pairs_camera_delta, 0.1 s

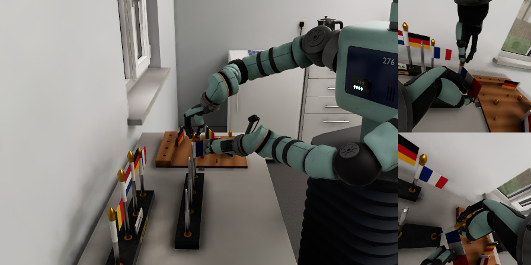R -16 9 1083, 1 92 39, -82 -22 54, 4, tips 7 31 102, 21 47 104, 1 47 105. L 55 50 1110, -15 17 97, 98 -9 16, 13, tips 13 -26 105, 18 -53 105, 4 -52 105. Base. Camera 589, -1 -92 -38

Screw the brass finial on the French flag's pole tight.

R: position x=+0 y=+2 z=+1 rotation rx=+0.1 ry=+0.1 rz=-0.2 grip=-4 thumb thumb_x=+12 thumb_y=+19 thumb_z=-7 index index_x=-4 index_y=-11 index_z=-4 middle middle_x=+3 middle_y=-11 middle_z=-6 | L: position x=+0 y=+0 z=+0 grip=+1 thumb thumb_x=+0 thumb_y=-1 thumb_z=+0 index index_x=+0 index_y=-1 index_z=+0 middle middle_x=+0 middle_y=+0 middle_z=+0 | base forward=+0 left=+0 turn_left=+0.0
